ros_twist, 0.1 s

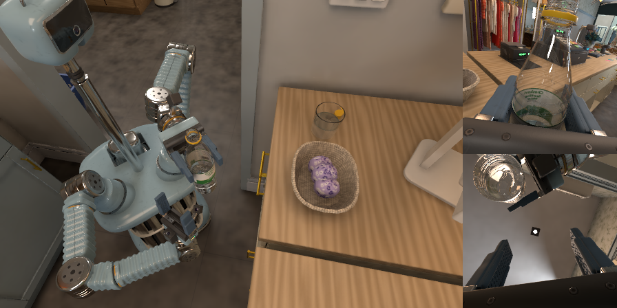R 455 49 941, -16 10 98, -94 -32 -12, 83. L 474 147 1075, 100 0 -1, 0 -100 -1, 62. Camera 744 52 1542, -47 29 -83, 56 83 -3

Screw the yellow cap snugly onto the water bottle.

right_twist: {linear: {x: 0.058, y: -0.020, z: -0.016}, angular: {x: 0.27, y: 0.35, z: -0.27}}
right_gripper: {position: 0.083}
left_twist: {linear: {x: 0.048, y: -0.263, z: -0.009}, angular: {x: 0.00, y: 0.00, z: -0.68}}
left_gripper: {position: 0.060}
